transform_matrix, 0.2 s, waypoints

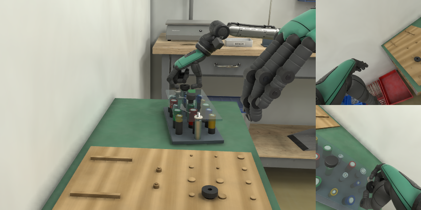R 526 -469 897, 0 -1 -100, 100 3 0, 21, tips 18 22 106, 17 73 108, 6 43 74, -10 40 66, -22 39 60. L 440 295 1094, 0 1 -100, -100 1 0, 96, tips 15 12 123, 21 -106 124, 4 -106 125, -13 -107 122, -28 -104 102. Base. Camera 603 702 1227, 1 -95 -31, -100 -1 1
right matrix: -0.028 1.000 -0.001 0.526 1.000 0.028 -0.011 -0.469 -0.011 -0.001 -1.000 0.897; gripper: 0.021; thumb: 0.018 0.022 0.106; index: 0.017 0.073 0.108; middle: 0.006 0.043 0.074; ring: -0.010 0.040 0.066; little: -0.022 0.039 0.060
left matrix: -0.008 -1.000 -0.003 0.440 -1.000 0.007 0.007 0.295 -0.007 0.003 -1.000 1.094; gripper: 0.096; thumb: 0.015 0.012 0.123; index: 0.021 -0.106 0.124; middle: 0.004 -0.106 0.125; ring: -0.013 -0.107 0.122; little: -0.028 -0.104 0.102
base: 0.000 0.000 0.000

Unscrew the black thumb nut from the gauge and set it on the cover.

right matrix: -0.031 0.999 -0.007 0.526 1.000 0.031 -0.004 -0.481 -0.004 -0.007 -1.000 0.897; thumb: 0.016 0.021 0.106; index: 0.016 0.073 0.107; middle: 0.006 0.044 0.073; little: -0.021 0.039 0.060
left matrix: 0.000 -1.000 -0.001 0.440 -1.000 0.000 0.000 0.295 0.000 0.001 -1.000 1.094
base: -0.001 0.000 0.000
